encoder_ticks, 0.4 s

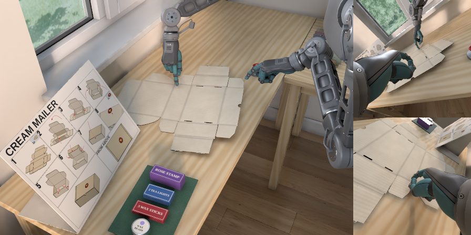R joints 63 30 -85 59 101 -64 -62, 572 -180 24, -15 -20 -97, 8 97 -22, 0, tips 32 78 95, 29 110 121, 5 40 64, -10 37 59. L joints -6 16 -79 126 -53 -92 66, 235 -47 94, 26 -1 -97, -97 3 -26, 0, tips 33 -78 94, 29 -110 121, 6 -40 64, -10 -38 59. Torso joints 371. Base. Camera 320 1049 873, 16 -74 -66, -98 -19 -2
2770,2393,1078,2721,3198,1320,1345,0,32,78,95,29,110,121,5,40,64,-10,37,59,1979,2226,1152,3486,1445,999,2800,0,33,-78,94,29,-110,121,6,-40,64,-10,-38,59,371,0,0,2048

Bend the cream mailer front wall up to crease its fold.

2769,2389,1059,2726,3177,1316,1358,0,32,78,95,31,100,124,5,40,64,-10,37,59,1972,2273,1136,3349,1421,1105,2955,0,33,-78,94,29,-110,121,6,-40,64,-10,-38,59,370,0,0,2048
